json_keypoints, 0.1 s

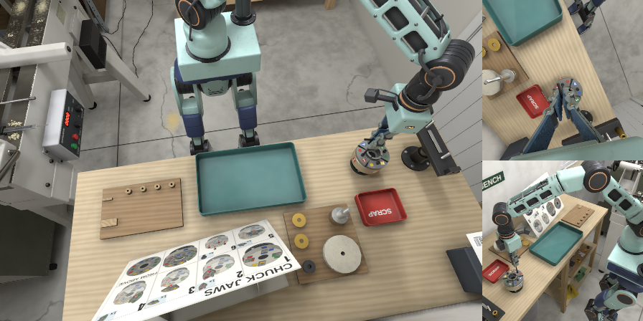R 460 414 169, 1 0 -100, -97 23 -1, 4. Base. Camera 740 9 809, -41 5 -91, 16 99 -2
{"arm": {"points": [459.4, 414.2, 288.9, 471.7, 410.9, 169.0, 448.7, 416.4, 168.8]}, "base": [0.0, 0.0, 0.000]}

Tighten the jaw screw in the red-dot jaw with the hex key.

{"arm": {"points": [458.1, 413.6, 296.9, 468.7, 410.7, 177.0, 449.2, 415.3, 176.8]}}
